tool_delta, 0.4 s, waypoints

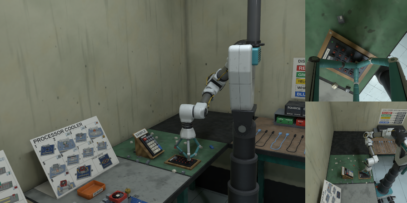R 158 716 1448, 0 100 -1, 82 -1 -57, 0, tips 0 -5 167, 6 4 168, -5 3 168. Base. Camera 724, -1 24 97, 100 6 0

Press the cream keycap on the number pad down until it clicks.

R500502508500500500500t500507496i492495494m508495494
